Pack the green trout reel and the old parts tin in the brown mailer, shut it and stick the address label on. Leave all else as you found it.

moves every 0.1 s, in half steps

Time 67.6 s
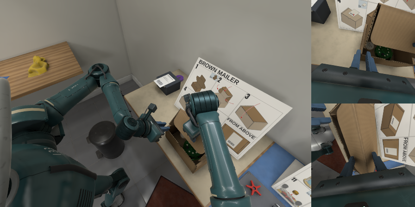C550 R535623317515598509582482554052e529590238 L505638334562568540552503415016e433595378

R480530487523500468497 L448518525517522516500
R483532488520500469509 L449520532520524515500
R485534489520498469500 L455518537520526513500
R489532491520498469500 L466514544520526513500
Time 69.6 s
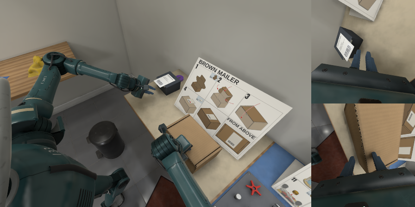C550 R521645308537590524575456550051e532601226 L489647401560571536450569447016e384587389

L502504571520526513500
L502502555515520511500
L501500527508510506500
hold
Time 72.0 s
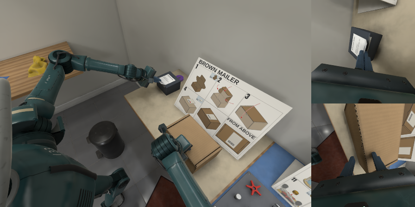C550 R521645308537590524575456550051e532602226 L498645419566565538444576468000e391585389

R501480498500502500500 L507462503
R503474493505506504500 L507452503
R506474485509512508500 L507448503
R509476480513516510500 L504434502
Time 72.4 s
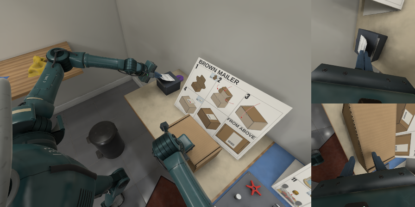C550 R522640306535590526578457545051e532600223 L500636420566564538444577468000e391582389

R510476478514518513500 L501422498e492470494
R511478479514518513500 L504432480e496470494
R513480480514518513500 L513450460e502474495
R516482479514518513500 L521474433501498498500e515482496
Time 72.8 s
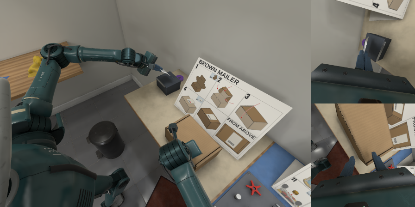C550 R524635301531590531587460529051e532600215 L502621415566564538444577468000e391576387

R518484479514518513500 L526490411e526486496
R521486481516518514500 L530496402501500498500e535486496
R526488481516518514500 L531498400501500498500e542484494
R528490482514518513500 L531500400501500498500e550484491
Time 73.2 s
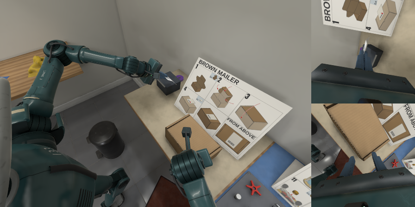C550 R529632297526589538594467512051e531601205 L508620395567563539446578468000e397573386

R530492482514518513500 L531500400501500498500e556484487
R530494482515518511500 L530500402501500498500e562484483
R530494482515518511500 L528500401501500498500e565484481
R529492484516518514500 L528500401501500498500e570482474
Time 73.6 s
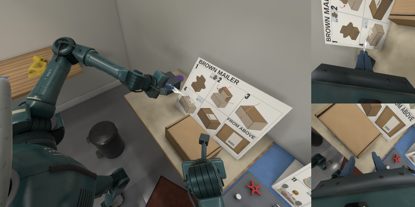C550 R535630293524587544597475496051e530602197 L514620373568562540447579469000e410569383

R529494484516518514500 L531500400
R530494482514518513500 L531500400501500498500
R530492482514518513500 L530498402
R530492482514518513500 L530498402
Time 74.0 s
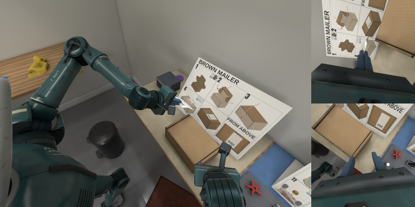C550 R542628289522583551597487481051e527603189 L521619351569560540448580469000e427567375

R530494482515518511500 L532500403503500499500e578486442
R531492483515518511500 L531500400
R530494482514518513500 L531498400501498498500
R517496490509512508500 L530500402
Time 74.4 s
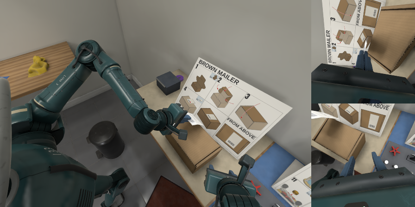C550 R547627286522580556595497468051e524604183 L527619332569560541449580470000e443565362

R505498498 L527500407
L517500442
hold
hold
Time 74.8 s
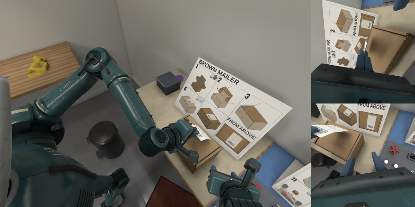C550 R549626285521579558594500465051e524604182 L531619316569559542449581469000e451565352

R500500500
hold
hold
R500500500500500500467 L502520501501502498500
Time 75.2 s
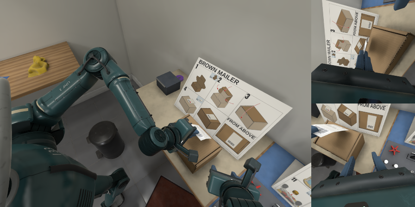C550 R549626285521579558594500465051e524604182 L531619317569559542449581469000e451565353

L504538500502502496500
L501544498504502495500
L493538495
L488534493503500493500
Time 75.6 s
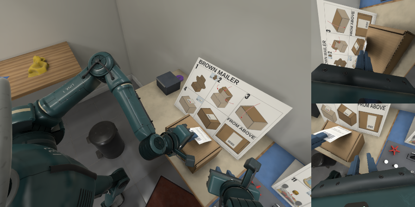C550 R549626285521579558594500465022e524604182 L531627317571557542451582472000e453569352

L486534492505500489500e512512488
L486538492507500490500
L488536493507500490500
L490538493507500490500
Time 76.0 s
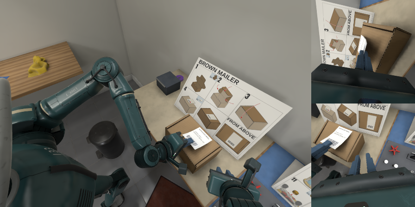C550 R549626285522579558594500465018e524604182 L529634315575550544457587475000e456573350

L493532497507500490500
L495520498
hold
hold
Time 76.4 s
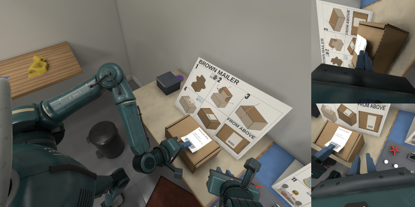C550 R549626285521579558594500465018e524604182 L527640314578544545462590478000e458576348

hold
L500496500500498500514
L500494500
L500492500
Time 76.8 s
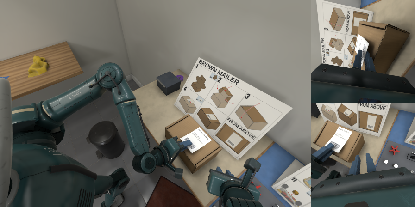C550 R549626285521579558594500465018e524604182 L527639314577544546462590478010e458576348

L500494500
L498496499
R496502505 L493496495
R477506532 L476494485
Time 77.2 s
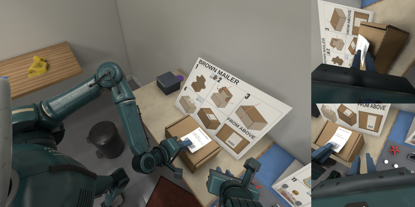C550 R549626285522579558594500465018e524604183 L526638314577544546462590478014e458576348

R458510560 L457492479
R449512572 L446492498492494503500
R448512573 L443490525485488509500
R448512573 L441488546481482514500
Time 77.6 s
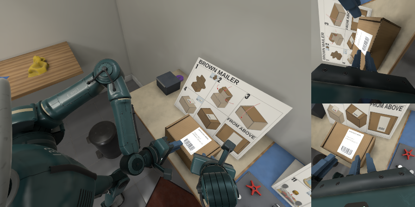C550 R540629298521579557594500465018e529607196 L517637312575547546461588473014e455574352

R451512572 L440488557478478515500
R453516567e510504572 L440488561477478514500
R459520559 L440488561476478516500e436486562
R475532537501498498500 L439488559476478516500
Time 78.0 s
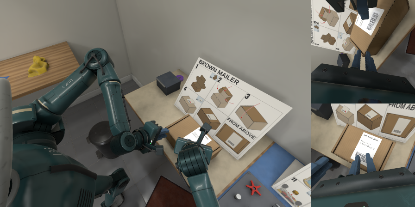C550 R529632313521579557594500465018e531608211 L504634325562562548458578453014e443571366

R493544516 L444488554478478515500
R502544505 L466494533487486510500
R502536501 L488498512
R501520498
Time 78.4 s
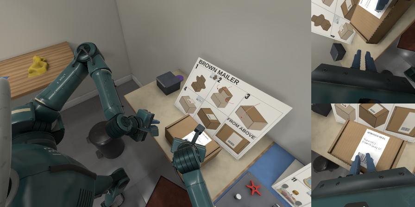C550 R528640317521579558594500466018e530612213 L495632334550573546458567438014e434571373

R503516499
R508508501
R516498507 L502502501
R535496520
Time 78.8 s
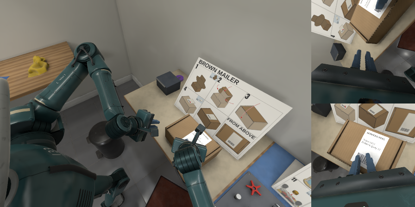C550 R528640317522579558594499466018e530612213 L494632334550573546458567439014e434571373

R546498529
R532506521
R514514508
R504518502
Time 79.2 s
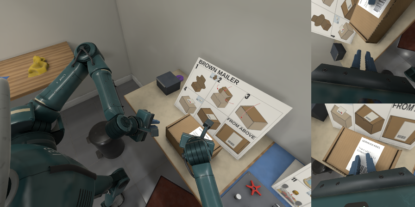C550 R535640322522578558594499466018e530612216 L494632334550573546459567439014e434571373

R504516502
R509508504
R518498510
R534496522
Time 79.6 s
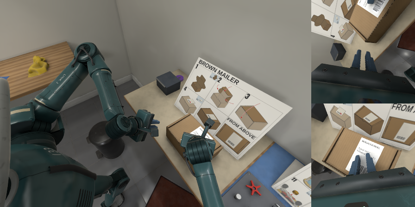C550 R536640322522579558594499466018e531612217 L494632334550573546458567439014e434571373

R544498528
R531508520
R514516508
R504518502
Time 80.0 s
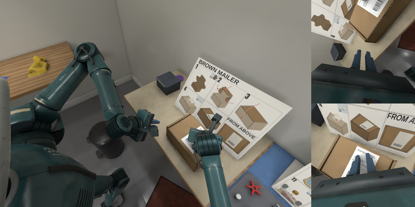C550 R543639327522578558594499466018e530611221 L494632334550573546459567439014e434571373

hold
hold
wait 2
L505502504
hold
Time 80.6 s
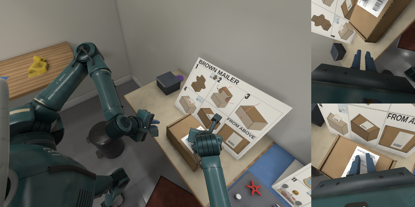C550 R543639326522578558594499466018e530612221 L495632334550573546459567439014e434571373

hold
hold
R500498496497502501540 L502502501500500500540
R496478483499504502540 L502502501500500500540
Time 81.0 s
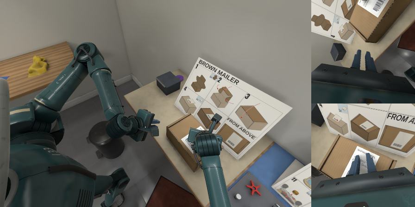C550 R543639326522579557594499465024e531611221 L495632334550573546459567439017e434571373

R487460455502510501540 L500500500500500500540
R476452424503516499537 L498498499500500500540
R473458412503518499500 L500500500500500500535
R476462409503518499500
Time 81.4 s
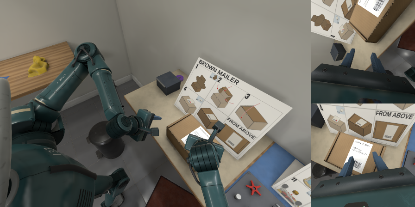C550 R540631315527578557591500457055e531608209 L495632334550573546459567439048e434571373

R475460408503520499500
R474462414500518500500
R484478447500512500500
R495494481 L500500500
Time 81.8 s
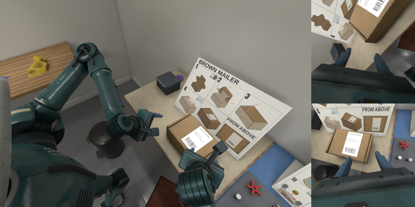C550 R535623296535576554584500445070e529605196 L495632334550573546458567439070e434571373

hold
hold
hold
hold
L498500499
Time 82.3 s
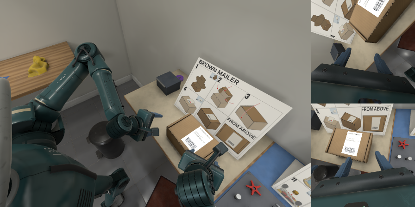C550 R535623296535577554584500445070e529605196 L495632334550573546458567439070e434571373

hold
L499500497
hold
L500500500
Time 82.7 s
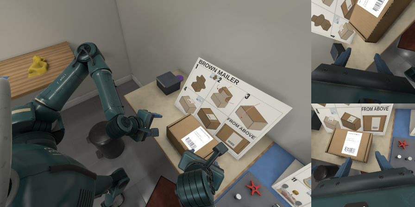C550 R535623296535577554584500445070e529605196 L495632334550573546459567439070e434571373

hold
hold
hold
hold
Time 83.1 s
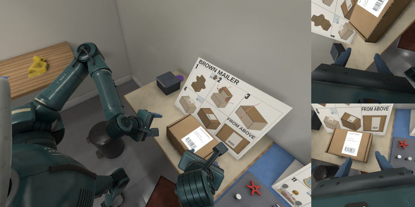C550 R535623296535577554584500445070e529605196 L495632334550573546458567439070e434571373

hold
hold
hold
hold
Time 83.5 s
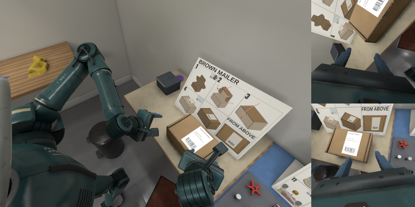C550 R535623296535577554584500445070e529605196 L495632334550573546458567439070e434571373

done
